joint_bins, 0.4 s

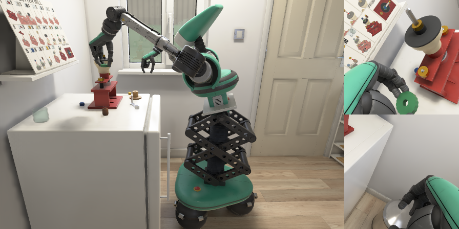R joints 85 49 -40 133 70 -100 60, 459 -104 960, -2 15 -99, 98 20 1, 17, tips 15 24 124, 15 70 125, 7 43 74, -10 41 66, -21 39 60. L joints 8 105 39 90 115 -83 -11, 506 419 1079, 0 0 -100, -92 39 0, 31, tips 15 -21 124, 24 -68 125, 6 -67 125, -10 -41 56, -22 -42 51. Torso joints 119. Base. Camera 56 1368 1219, 15 -93 -35, -99 -16 2

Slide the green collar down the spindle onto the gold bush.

127 128 127 128 127 129 128 45 128 128 128 128 128 128 128 128 128 128 128 128 128 128 128 96 188 149 88 166 135 128 43 128 128 128 128 128 128 128 128 128 128 127 128 128 128 128 129 128 128 128
